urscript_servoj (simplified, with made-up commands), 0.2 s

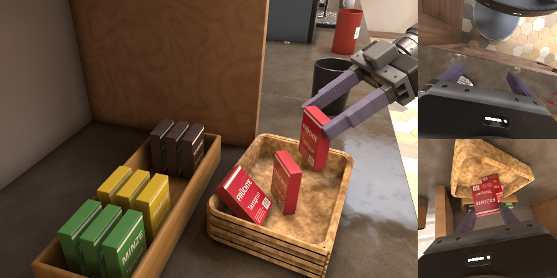R joints 46 -50 -52 144 24 10 -76, 56 -613 147, 40 -70 -59, 87 50 0, 61. L joints -66 20 -28 95 -7 80 40, 389 -30 228, 0 0 -100, 0 100 0, 110. Torso joints 565. Camera 563 -631 398, -81 -27 -52, -31 95 0
right: servoj([0.8064, -0.8769, -0.9024, 2.5110, 0.4236, 0.1765, -1.3236])
right: rq_move(114)
left: servoj([-1.1468, 0.3452, -0.4823, 1.6633, -0.1167, 1.3935, 0.7047])
left: rq_move(0)
set_torso([0.565])

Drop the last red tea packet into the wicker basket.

right: servoj([0.7363, -0.8874, -0.9739, 2.5210, 0.4050, 0.1300, -1.3531])
right: rq_move(119)
